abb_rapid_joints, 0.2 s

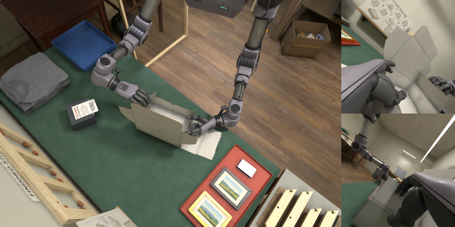R joints 25 19 86 90 -94 -70, 523 -172 122, 4 56 -82, 5 82 57, 54, tips 15 12 125, 24 80 125, 5 82 125, -14 82 122, -35 82 110. L joints 8 6 86 91 -57 -3, 530 66 81, -5 -99 -12, -99 6 -11, 79, tips 20 -32 124, 29 -130 110, 5 -123 122, -11 -32 67, -26 -31 62. Torso joints 478. Base. Camera 965 111 1047, -41 -13 -90, -35 94 3
T_ROB_R: MoveAbsJ [24.8,18.5,85.7,89.8,-94.5,-69.6], vmax, fine, tool0;
T_ROB_R: g_MoveTo 54.3;
T_ROB_R: Set_thumb [15.1,11.7,124.6];
T_ROB_R: Set_index [23.5,80.3,125.2];
T_ROB_R: Set_middle [5.0,81.8,125.5];
T_ROB_R: Set_ring [-13.9,82.1,121.9];
T_ROB_R: Set_little [-35.5,82.4,109.5];
T_ROB_L: MoveAbsJ [8.4,5.6,86.0,90.5,-56.7,-2.7], vmax, fine, tool0;
T_ROB_L: g_MoveTo 79.2;
T_ROB_L: Set_thumb [19.9,-32.1,123.6];
T_ROB_L: Set_index [28.6,-129.7,110.4];
T_ROB_L: Set_middle [5.0,-122.9,122.1];
T_ROB_L: Set_ring [-10.6,-32.5,66.8];
T_ROB_L: Set_little [-25.7,-31.4,62.1];
Set_torso [477.9];
Set_base [0.0,0.0,0.0];

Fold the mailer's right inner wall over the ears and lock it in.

T_ROB_R: MoveAbsJ [24.3,17.2,86.7,88.0,-94.5,-69.0], vmax, fine, tool0;
T_ROB_R: g_MoveTo 55.3;
T_ROB_R: Set_thumb [15.2,11.5,124.6];
T_ROB_R: Set_index [23.5,81.7,124.9];
T_ROB_R: Set_middle [5.0,82.1,125.5];
T_ROB_R: Set_ring [-14.4,81.9,121.9];
T_ROB_R: Set_little [-35.8,82.5,109.6];
T_ROB_L: MoveAbsJ [7.7,5.6,85.4,91.2,-56.5,-3.3], vmax, fine, tool0;
T_ROB_L: g_MoveTo 86.1;
T_ROB_L: Set_thumb [13.7,-27.2,124.1];
T_ROB_L: Set_index [28.2,-129.2,110.7];
T_ROB_L: Set_middle [5.0,-127.7,119.7];
T_ROB_L: Set_ring [-10.6,-32.5,67.8];
T_ROB_L: Set_little [-25.4,-31.4,62.1];
Set_base [0.0,-0.1,0.0];
